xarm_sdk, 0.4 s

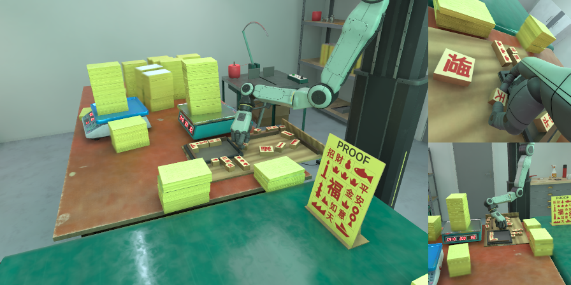R 332 -365 799, 0 -1 -100, 86 51 -1, 12, tips 23 34 128, 24 78 130, 8 53 79, -13 49 71. Base. Camera 1111 614 1439, -48 -76 -44, -83 55 -4
arm.set_servo_cartesian([331.9, -365.5, 798.8, -179.6, 0.3, 120.8])
arm.set_gripper_position(88)
arm.move_thumb(22.6, 34.2, 128.3)
arm.move_index(23.7, 77.7, 130.4)
arm.move_middle(8.2, 52.7, 79.5)
arm.move_ring(-13.4, 49.5, 71.0)
base.move(0.0, 0.0, 0.0)

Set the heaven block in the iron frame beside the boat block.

arm.set_servo_cartesian([331.9, -365.7, 815.3, -179.6, 0.3, 120.8])
arm.set_gripper_position(0)
arm.move_thumb(23.4, 43.4, 125.1)
arm.move_index(25.4, 67.4, 126.1)
arm.move_middle(8.2, 53.7, 76.5)
arm.move_ring(-13.4, 50.5, 68.0)
